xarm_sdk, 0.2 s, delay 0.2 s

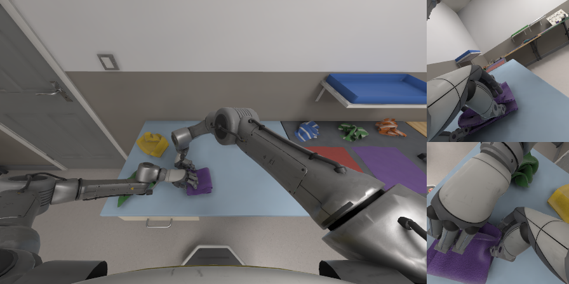R 550 128 795, -11 -56 -82, 0 83 -56, 24, tips 15 31 134, 25 71 135, 6 71 135, -11 71 131. L 452 115 795, -6 -49 -87, -10 87 -48, 26, tips 15 -30 134, 25 -72 136, 6 -72 135, -11 -73 131. Base. Head 0 48. Camera 135 3 1499, 67 0 -75, 0 -100 0
right.set_servo_cartesian([550.4, 128.0, 795.4, -145.8, -5.5, 176.5])
right.set_gripper_position(193)
right.move_thumb(15.3, 31.0, 134.0)
right.move_index(24.6, 70.6, 135.4)
right.move_middle(6.4, 70.8, 135.3)
right.move_ring(-11.4, 71.3, 131.3)
left.set_servo_cartesian([451.7, 115.1, 795.0, -151.2, -6.0, -176.6])
left.set_gripper_position(215)
left.move_thumb(15.1, -29.7, 134.4)
left.move_index(24.6, -72.1, 135.6)
left.move_middle(6.5, -72.1, 135.2)
left.move_ring(-11.4, -72.8, 131.4)
base.move(0.0, 0.0, 0.0)
head.move(-0.1, 48.0)

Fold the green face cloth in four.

right.set_servo_cartesian([550.1, 144.2, 805.1, -151.6, -6.2, 176.2])
right.set_gripper_position(194)
right.move_thumb(15.2, 31.1, 134.0)
right.move_index(24.7, 71.1, 135.5)
right.move_middle(6.5, 70.7, 135.3)
right.move_ring(-11.4, 71.4, 132.0)
left.set_servo_cartesian([451.8, 132.9, 805.6, -156.6, -5.7, -176.0])
left.move_thumb(15.0, -29.9, 134.4)
left.move_index(24.6, -71.8, 135.6)
left.move_middle(6.5, -72.3, 135.4)
left.move_ring(-11.4, -73.0, 131.4)
base.move(0.2, -0.1, 0.0)
